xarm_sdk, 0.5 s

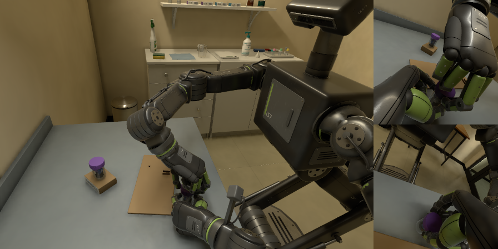R 404 127 826, 0 -1 -100, -94 33 -1, 36, tips 15 21 125, 24 72 126, 6 72 126, -10 40 66, -21 39 60. L 405 135 792, -17 -87 -46, -98 20 -1, 16, tips 16 -25 124, 15 -69 125, 7 -45 63, -10 -43 56, -22 -42 51. Base. Camera 500 518 1272, -18 -83 -53, -98 18 5
right.set_servo_cartesian([403.7, 127.3, 825.8, -179.5, -0.6, -109.5])
right.set_gripper_position(319)
right.move_thumb(14.8, 20.8, 124.5)
right.move_index(24.2, 71.6, 125.9)
right.move_middle(6.4, 72.0, 125.8)
right.move_ring(-9.9, 39.7, 65.9)
right.move_little(-21.0, 38.8, 59.6)
left.set_servo_cartesian([404.7, 134.7, 792.3, -178.8, -62.8, -102.5])
left.set_gripper_position(146)
left.move_thumb(15.7, -25.3, 123.9)
left.move_index(15.4, -68.8, 125.4)
left.move_middle(6.6, -44.7, 62.9)
left.move_ring(-9.8, -43.1, 55.6)
left.move_little(-22.0, -42.0, 50.8)
base.move(0.0, 0.0, 0.0)

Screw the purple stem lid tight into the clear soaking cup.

right.set_servo_cartesian([404.3, 127.4, 824.6, -179.5, -0.7, -109.5])
right.set_gripper_position(154)
right.move_thumb(19.0, 59.0, 109.9)
right.move_index(21.8, 52.6, 120.0)
right.move_middle(5.3, 53.8, 118.5)
right.move_ring(-9.9, 40.0, 60.7)
right.move_little(-20.0, 39.4, 55.2)
left.set_servo_cartesian([404.6, 134.6, 791.5, -179.0, -62.7, -102.3])
left.set_gripper_position(16)
left.move_thumb(17.1, -48.4, 117.3)
left.move_index(19.0, -44.8, 117.4)
left.move_middle(6.6, -44.7, 62.8)
left.move_ring(-9.9, -43.3, 55.5)
left.move_little(-21.4, -41.6, 51.1)
